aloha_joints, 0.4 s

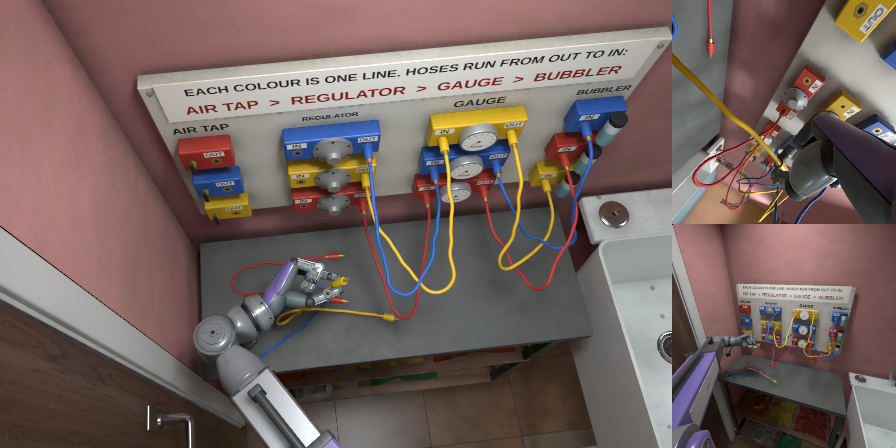R joints -27 84 115 -84 -93 11, 641 54 262, -23 -97 -13, 97 -23 0, 0, tips 14 35 122, 17 58 121, 7 33 70, -8 29 64, -17 31 56. Torso joints 687. Base. Camera 327 128 1277, 38 -9 -92, -24 -97 0
[-0.473, 1.465, 0.115, -1.465, -1.617, 0.193, 0.00, 0.014, 0.035, 0.122, 0.017, 0.058, 0.121, 0.007, 0.033, 0.070, -0.008, 0.029, 0.064, -0.017, 0.031, 0.056, 0.687, 0.000, 0.000, 0.000]

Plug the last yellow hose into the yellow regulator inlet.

[-0.489, 1.597, 0.097, -1.563, -1.496, -0.086, 0.01, 0.020, 0.066, 0.106, 0.021, 0.029, 0.108, 0.007, 0.033, 0.070, -0.008, 0.029, 0.063, -0.017, 0.031, 0.057, 0.686, 0.000, 0.000, 0.000]
